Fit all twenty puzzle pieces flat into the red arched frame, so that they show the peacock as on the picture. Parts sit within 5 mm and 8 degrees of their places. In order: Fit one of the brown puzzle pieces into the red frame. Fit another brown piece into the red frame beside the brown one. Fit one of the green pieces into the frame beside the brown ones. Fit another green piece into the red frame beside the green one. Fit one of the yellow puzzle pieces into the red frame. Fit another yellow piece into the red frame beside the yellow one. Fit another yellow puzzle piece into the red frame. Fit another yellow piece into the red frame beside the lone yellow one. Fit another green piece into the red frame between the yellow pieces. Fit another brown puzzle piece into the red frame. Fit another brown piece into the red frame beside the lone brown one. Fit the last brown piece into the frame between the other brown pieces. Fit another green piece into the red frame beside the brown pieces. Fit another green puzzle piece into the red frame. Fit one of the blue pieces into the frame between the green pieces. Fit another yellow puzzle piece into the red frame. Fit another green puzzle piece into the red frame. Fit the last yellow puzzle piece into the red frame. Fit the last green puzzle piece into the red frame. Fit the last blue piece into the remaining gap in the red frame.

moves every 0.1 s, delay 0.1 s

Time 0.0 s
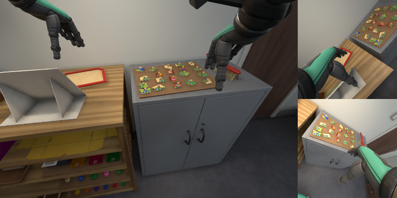C539 R545542327500600500515500599096t515488623i521606624m504606625r487607622l472604602e612522263 L440530354500600500484500401096t515512623i521394624m504394625r487393622l472396602e392534279 E510531

hold
L500501500
R500501500e501497498 Le498497497
Re501494496 Le497492494
Re501491495 Le496490491
Re501488494 L500500499e496487490
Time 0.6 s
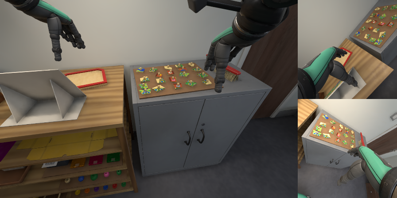C538 R545545328500600500515500599096t515488623i521606624m504606625r487607622l472604602e612523263 L441533355500600500483500401096t515512623i521394624m504394625r487393622l472396602e391534278 E510531

Re501488494 Le495486490
Re501489494 L500501500e496487491
Re501489495 Le497487491
R500499501e501488495 L500499501e497486492
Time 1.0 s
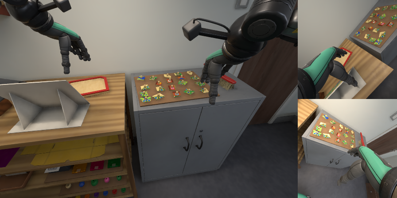C536 R545554332500600499515501599096t515488623i521606624m504606625r487607622l472604602e613527264 L441542358500600500483500401096t515512623i521394624m504394625r487393622l472396602e390537278 E510531

Re501492496 L500499499e497490494
R501499499 Le498495496
R501499500 L500499500
hold
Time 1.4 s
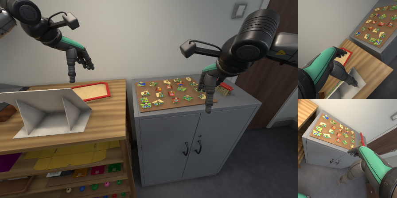C535 R546559334499600500515501599096t515488623i521606624m504606625r487607622l472604602e614529265 L441547360500600500484500401096t515512623i521394624m504394625r487393622l472396602e390540278 E510531

hold
hold
hold
hold
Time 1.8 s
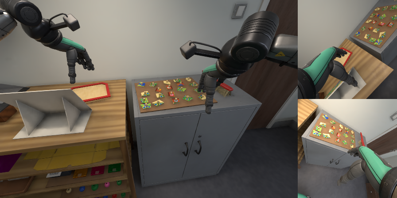C535 R546559334499600499515501599096t515488623i521606624m504606625r487607622l472604602e614529265 L441547360500600500484500401096t515512623i521394624m504394625r487393622l472396602e390540278 E510531

Li499500500m500510500r500504501
Li497500500m500534493r500524499l501512505
Li495500500m501555471r501557481l504543504
Li495500500m502548457r502559455l507562480
Lm502525462r503537450l505549456
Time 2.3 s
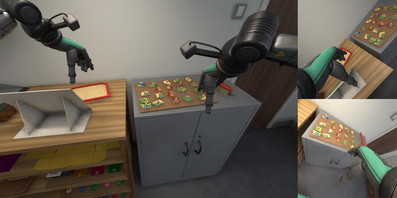C535 R546559334499600499515501599096t515488623i521606624m504606625r487607622l472604602e614529265 L441547360500600500484500401079t515512623i517395624m505442607r488439612l474427609e389540278 E510531

Lr501510468l502521458
Lm500502493r501501489l500501477
Lm500501495l500499493
Lr500499496l501499497
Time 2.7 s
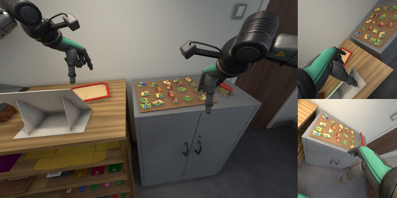C535 R546559334499600499515501599096t515488623i521606624m504606625r487607622l472604602e614529265 L441547360500600500484500401072t515512623i515395624m506456578r490460570l478461562e390540278 E510531

Ll501500498
hold
R501499498 L498500499t500497501i500508502
R508496491 L487499496500503500500t500492502i500514502
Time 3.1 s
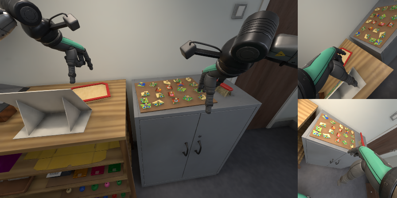C535 R546559334499600499515501599096t515488623i521606624m504606625r487607622l472604602e614529265 L441547360500600500484500401072t515512623i515395624m506457574r490459566l479461560e389540278 E510531

R516492481 L474499493500505500500t500489501i500516501
R523488471 L461498488500507500500t500488500i500512500
R528485465 L453497485500509500500t500490500i500510500
R531484463 L449496484500510500500t500489500i500512500
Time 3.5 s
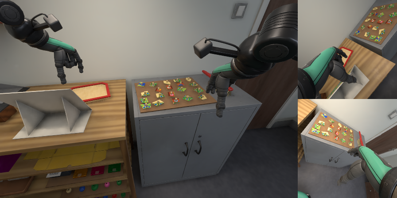C535 R554555325499600500515500599096t515488623i521606624m504606625r487607622l472604602e622529253 L428547357500600500475500403049t515499624i515413625m506457574r490460566l479461560e383538266 E510531

R532483463 L450496486500510500500t500488500i500512500
R532484463 L460497489500508500500t500489500i500512500
R532484463 L471499492500506500500t500490500i500505500
R532484463 L481499495500504500500t500491500i500506500
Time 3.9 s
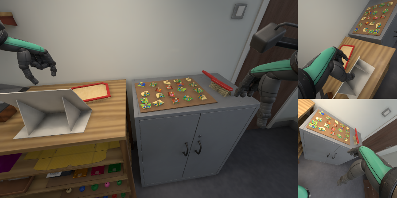C535 R568549309499600500515500599096t515488623i521606624m504606625r487607622l472604602e630530233 L409546351500600500462500407029t515486625i515428626m506457574r490460566l479461560e379535256 E510531

R532484463 L488499496500502501500t500490500
R532484463 L494499498t500497499i500508499
R530485464 Lt501485496i502519495m500500498r500500497l500499498
R524488470 Lt500499500i500501500m500499500r500501500l500499500
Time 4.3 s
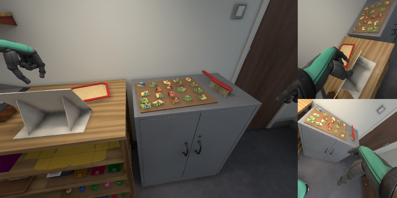C535 R581542293499600500515500599096t515488623i521606624m504606625r487607622l472604602e631533211 L404545350500600500460500409016t515476624i515435625m506457574r490459566l479461560e378534255 E510531

R518490479 Lt500491498i501505498m500500499r500500499l500500499
R510494489 Lt499504502i499489502m500500501r500500501l500501501
hold
Lr500500501
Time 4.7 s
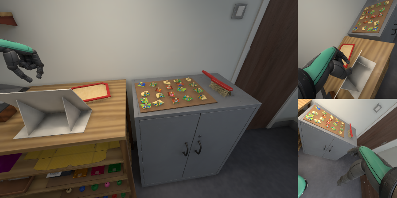C535 R588539286499600500515500599096t515488623i521606624m504606625r487607622l472604602e630534204 L404545350500600500460500408010t515471624i516437624m506457574r490460565l479461559e378534255 E510531

hold
hold
B505498496
B512495490
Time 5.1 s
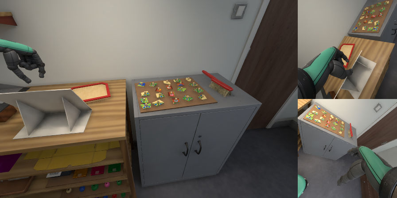C535 R588539286499600500515500599096t515488623i521606624m504606625r487607622l472604602e631534204 L405545350500600500460500408015t515474625i515432625m506457574r490460566l478461559e379534256 E510531

B521491484
B528488479
R503502505499500500500 L503501504499500500500 B534486474
B537485471
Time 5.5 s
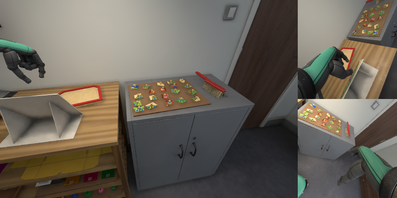C535 R588539286499600500515500599096t515488623i521606624m504606625r487607622l472604602e631534205 L405545350500600501460500408015t515474625i515432625m506457574r490460566l478461559e380534258 E510531

B538484470
B536484471
B533485474
B529488477
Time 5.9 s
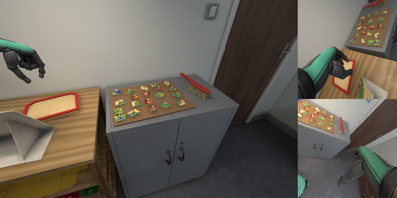C535 R588539286500600499515501599096t515488623i521606624m504606625r487607622l472604602e631534204 L404546350500600500460500408015t515474625i515432625m506457574r490460566l478461559e380534257 E510531

B523491482
B514494489
B506497495
R498498495 B506499496
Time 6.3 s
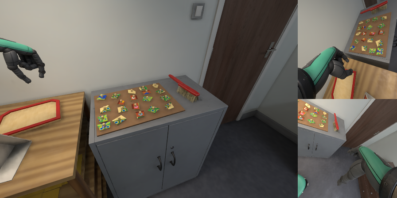C536 R588539286499600499515501599096t515488623i521606624m504606625r487607622l472604602e630534203 L404546350500600499460499408015t515474625i515432625m506457574r490460566l478461559e378534254 E510531

B513498491
B521496485
B528494479
B534493475
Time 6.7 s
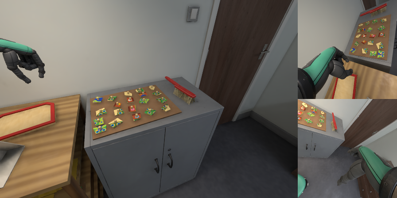C535 R588538286500600500515500599096t515488623i521606624m504606625r487607622l472604602e631534206 L405545350500600501460501408015t515474625i515432625m506457574r490460566l478461559e380534259 E510531

B537492473
B538492472
B538492471
B535492473
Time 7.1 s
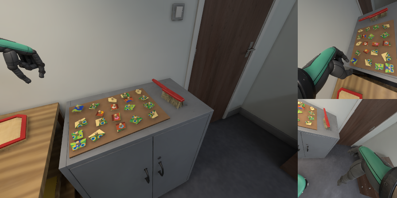C535 R588539286500600499515501599096t515488623i521606624m504606625r487607622l472604602e631534205 L404545350500600500460500408015t515474625i515432625m506457574r490460566l478461559e379534258 E510531

B531493477
B525495482
B517497487
B508498493
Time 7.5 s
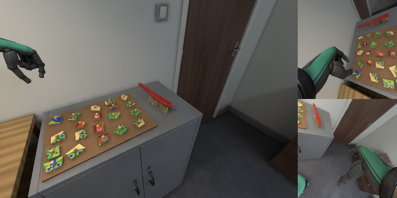C536 R588539285499600499515501599096t515488623i521606624m504606625r487607622l472604602e630534203 L404546350500600500460500408015t515474625i515432625m506457574r490460566l478461559e378534255 E510531

hold
hold
hold
hold
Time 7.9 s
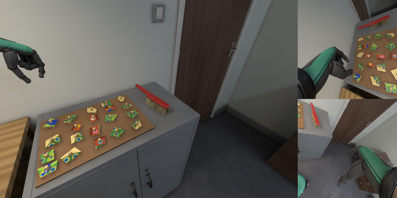C535 R588539286500600499515501599096t515488623i521606624m504606625r487607622l472604602e630534205 L404545350500600500460500408015t515474625i515432625m506457574r490460566l478461559e378534255 E510531

hold
E511501
E536503
E570506
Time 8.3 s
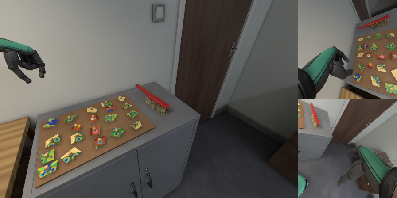C535 R589539284500600499517501599096t515488623i521606624m504606625r487607622l472604602e630534201 L407546352500600500458500409015t515474625i515432625m506457574r490460566l478461559e379534257 E511531

E601508
E623510
E630511
E621510
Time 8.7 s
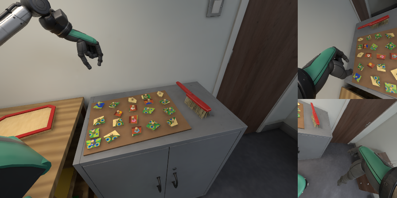C537 R605538243499600499557501582096t515488623i521606624m504606625r487607622l472604602e607533151 L468545381500600500424500435015t515474625i515432625m506457574r490460566l478461559e403534307 E536533

E597508
E563505
hold
hold
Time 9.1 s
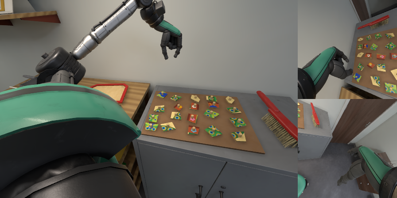C537 R603538203499600500584501554096t515488623i521606624m504606625r487607622l472604602e569533117 L531545383500600500404500470015t515474625i515432625m506457574r490460566l478461559e442534341 E559535

hold
hold
hold
hold
L499510500
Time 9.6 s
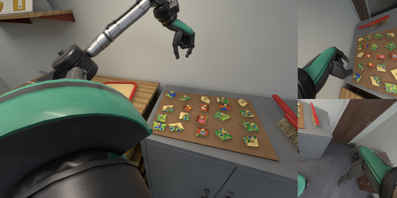C537 R602538200499600500586501552096t515488623i521606624m504606625r487607622l472604602e566533116 L535545382500600500404500473015t515474625i515432625m506457574r490460566l478461559e445534342 E560535

L499522499
L499533499
L500541500
L500544500
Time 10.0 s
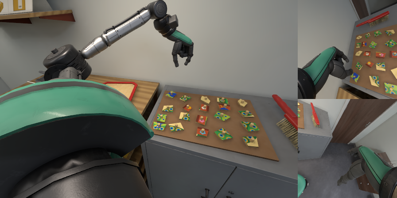C537 R602538200499600500586501552096t515488623i521606624m504606625r487607622l472604602e566533116 L535559382500600500404500473015t515474625i515432625m506457574r490460566l478461559e440532339 E560535

L500543500
L500535500
L499526500
L500518500
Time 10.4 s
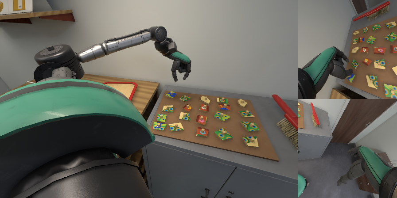C537 R602538200499600500586501552096t515488623i521606624m504606625r487607622l472604602e566533116 L535574382500600500404500473015t515474625i515432625m506457574r490460566l478461559e437531338 E560535

L500512500
L500505500
hold
hold
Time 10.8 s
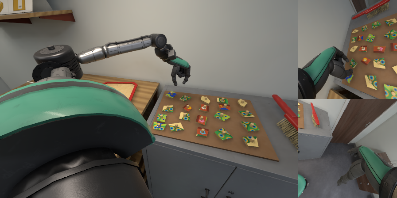C537 R602538200499600500586501552096t515488623i521606624m504606625r487607622l472604602e566533116 L535577382500600500404500473015t515474625i515432625m506457574r490460566l478461559e437531337 E560535

L504500513
L509499527
L515499539500501500500
L517500546
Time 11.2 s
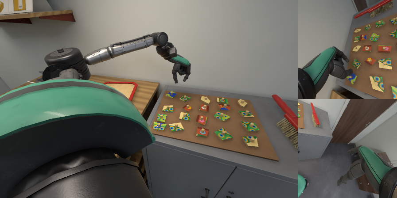C537 R602538200499600500586501552096t515488623i521606624m504606625r487607622l472604602e567533116 L539577393500600500404500473015t515474625i515432625m506457574r490460566l478461559e445536342 E560535

L515501540
L511500530
L507499521
L504499513
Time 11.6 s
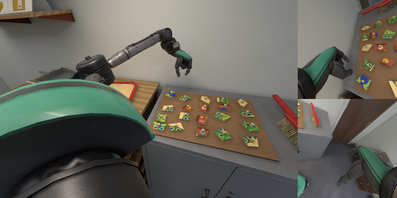C537 R602538200499600500586501552096t515488623i521606624m504606625r487607622l472604602e566533115 L544578407500600499404500474015t515474625i515432625m506457574r490460566l478461559e459543346 E560535

L502499506
L501499502
hold
hold
L511500496500498500500
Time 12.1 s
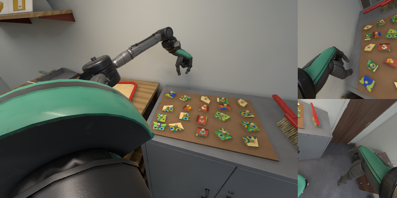C537 R602538200499600500586501552096t515488623i521606624m504606625r487607622l472604602e566533116 L544577408500600500404500474015t515474625i515432625m506457574r490460566l478461559e461543347 E560535

L523500492500496500500
L535500488500495500500
L542500485501494500500e523501503
L545500483501494500500
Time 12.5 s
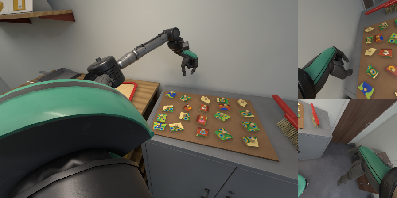C537 R602538200499600500586501552096t515488623i521606624m504606625r487607622l472604602e567533116 L556578404500600500405500468015t515474625i515432625m506457574r490460566l478461559e469544348 E560535

L544499484500494500500
L544500485500493500500
L544499485501493500500
L544500484501494500500
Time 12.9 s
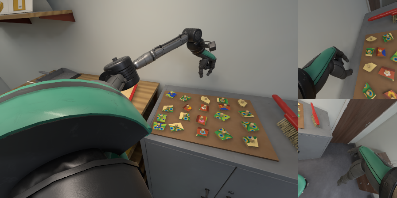C537 R602538200499600500586501552096t515488623i521606624m504606625r487607622l472604602e566533116 L575578398500600500409499458015t515474625i515432625m506457574r490460566l478461559e483546348 E560535

L543500484500494499500
L536499487500494499500
L527500490501496500500
L518500494501497500500
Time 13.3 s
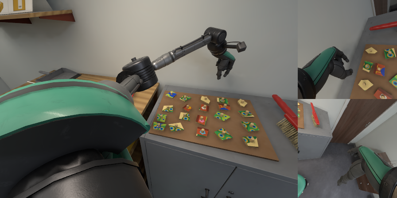C537 R602538200499600500586501552096t515488623i521606624m504606625r487607622l472604602e566533116 L592577392500600500413500451015t515474625i515432625m506457574r490460566l478461559e496545345 E560535

L511500496
hold
hold
hold
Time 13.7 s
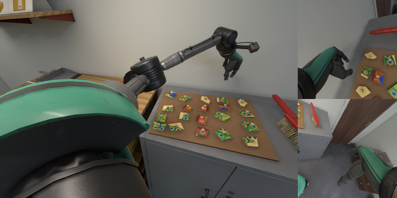C537 R602538200499600500586501552096t515488623i521606624m504606625r487607622l472604602e566533116 L596577390500600500414500449015t515474625i515432625m506457574r490460566l478461559e499545344 E560535

L499500489
L499500477
L497500467e483502505
L497499461e483502504
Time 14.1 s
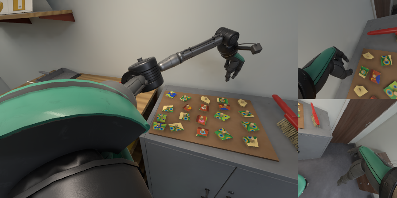C537 R602538200499600500586501552096t515488623i521606624m504606625r487607622l472604602e566533115 L596578383500600501414500449015t515474625i515432625m506457574r490460566l478461559e494546345 E560535

L497499458e486502503
L497500458499500500500e489502502
L497501465e493500502
L498499474e496501501
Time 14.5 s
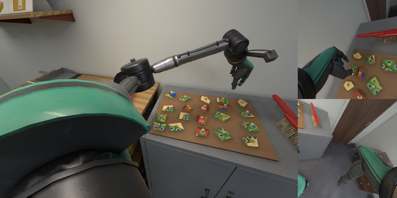C537 R602538200499600500586501552096t515488623i521606624m504606625r487607622l472604602e566533116 L595578366500600501414501449015t515474625i515432625m506457574r490460566l478461559e489547347 E560535

L499499483
L500500489
L500500494
hold
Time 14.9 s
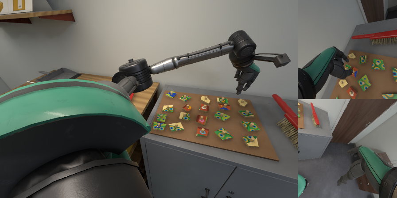C537 R602538200499600500586501552096t515488623i521606624m504606625r487607622l472604602e566533116 L594577359500600500414500449015t515474625i515432625m506457574r490460566l478461559e489547346 E560535

hold
hold
L491499495500508500500
L480499490500517500500
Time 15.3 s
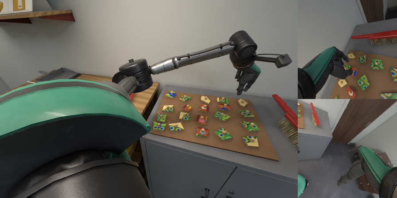C537 R602538200499600500586501552096t515488623i521606624m504606625r487607622l472604602e566533116 L593577357500600500412500453015t515474625i515432625m506457574r490460566l478461559e487547347 E560535

L471500485500525500500
L466500482500530500500
L464500480499532500500
L464500480499532501500
